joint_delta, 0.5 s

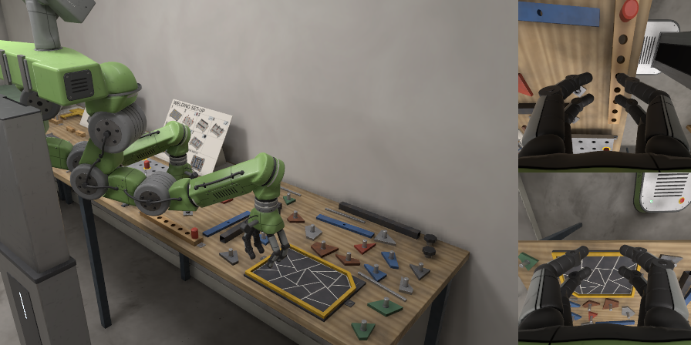R joints 59 -30 95 48 118 150 -30, 276 -524 157, 0 0 -100, 0 100 0, 44, tips 18 -30 146, 18 30 147, -18 30 147, -18 -30 147. L joints -37 -27 86 50 53 -139 89, 391 -36 110, 0 1 -100, -100 2 0, 34, tips 19 25 147, 18 -26 147, -18 -25 147, -18 25 146. Torso joints 778. Base. Camera -521 -1189 873, 69 60 -41, 65 -76 0

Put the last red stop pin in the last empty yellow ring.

R500498500502501500500501t500501500i500500500m500500500r500500500 L381600418431440595555501i500500500m500500500r500500500 B500500500
